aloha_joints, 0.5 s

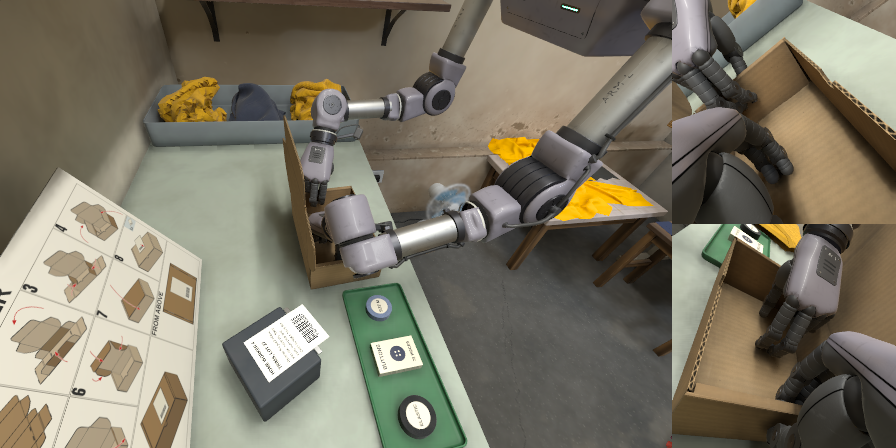R joints 8 -3 81 -149 73 110, 470 -51 48, 4 0 -100, 43 90 1, 6, tips 15 37 123, 21 55 122, 5 63 123, -12 42 56, -28 40 52. L joints 18 3 62 -140 81 84, 475 93 17, 1 0 -100, -3 100 0, 54, tips 15 -9 124, 23 -77 124, 5 -79 125, -11 -41 65, -27 -38 58. Torso joints 531. Base. Camera 628 547 566, -23 -68 -70, -96 26 7
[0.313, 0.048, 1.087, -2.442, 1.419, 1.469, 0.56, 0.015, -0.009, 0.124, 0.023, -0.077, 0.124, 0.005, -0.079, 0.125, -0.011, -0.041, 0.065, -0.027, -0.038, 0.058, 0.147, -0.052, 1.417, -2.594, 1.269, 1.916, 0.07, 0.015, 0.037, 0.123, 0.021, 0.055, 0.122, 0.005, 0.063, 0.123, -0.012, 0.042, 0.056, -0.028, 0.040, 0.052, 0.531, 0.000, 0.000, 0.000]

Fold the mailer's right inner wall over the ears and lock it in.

[0.298, 0.051, 1.061, -2.434, 1.404, 1.446, 0.54, 0.015, -0.014, 0.125, 0.023, -0.081, 0.125, 0.005, -0.081, 0.126, -0.011, -0.041, 0.065, -0.027, -0.038, 0.058, 0.257, -0.114, 1.315, -2.846, 1.435, 2.044, 0.00, 0.020, 0.070, 0.105, 0.020, 0.047, 0.118, 0.005, 0.052, 0.118, -0.012, 0.043, 0.056, -0.027, 0.040, 0.052, 0.529, 0.000, 0.000, 0.000]
